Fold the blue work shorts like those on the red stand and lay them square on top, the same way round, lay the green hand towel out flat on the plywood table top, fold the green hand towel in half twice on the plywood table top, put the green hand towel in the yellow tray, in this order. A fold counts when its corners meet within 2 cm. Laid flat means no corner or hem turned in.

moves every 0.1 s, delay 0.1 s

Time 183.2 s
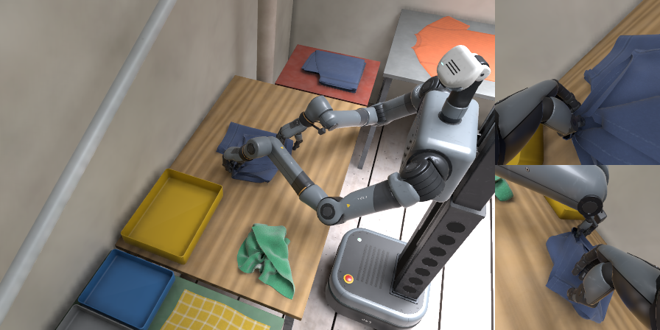C549 R542787524500600500400500493026t517525623i525568625m506568624r485569621e641775561 L487800512494600503585507448000t517462623i524445624m506446625r487452621e570765431

R499501498501501504500
R499503496502501506500
R498505495503501508500m500501500
R497507494503502510500
R497508494503502512500
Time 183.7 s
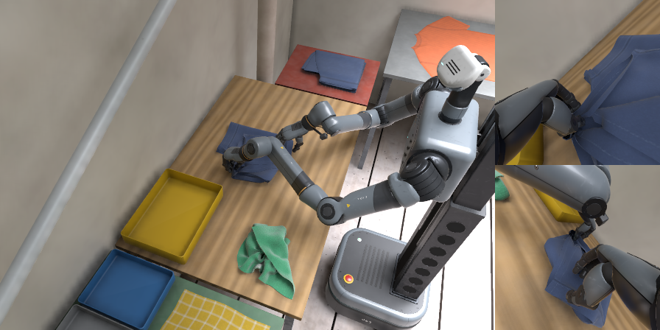C549 R541789522490599503401490494035t517521623i526572625m506573625r485573621e644777560 L487800512494600503585507448000t517462623i524445624m506446625r487452621e570765431

R498508494503502513500
R499508495504502513500
R500510496504502513500
R500511497504502513500
R501510499502502508500
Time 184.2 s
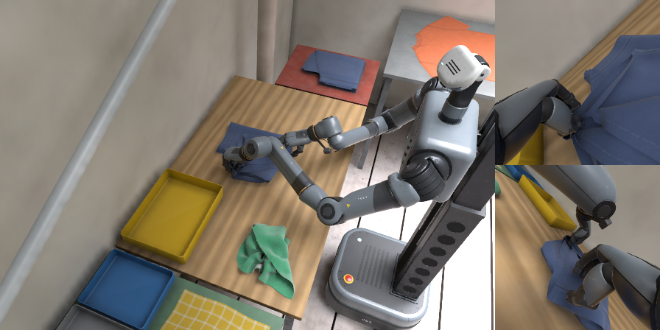C549 R539793520467594511406467497035t517521623i526572625m506573624r485573621e652781558 L487800512494600503585507448000t517462623i524445624m506446625r487452621e570765431

R501510499
R500511500500500501500
R500510500
R500509500
R500508500
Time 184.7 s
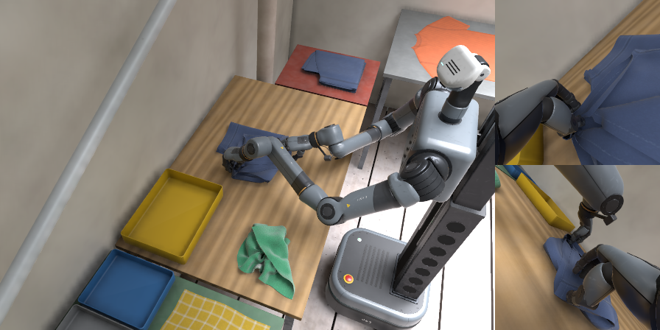C549 R539798520462592513407462497035t517521623i526572625m506573624r485573621e657784556 L487800512494600503585507448000t517462623i524445624m506446625r487452621e570765431

R500507500
R500505500
hold
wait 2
Rt500505500i500495500m500495500r500495500
R500501500
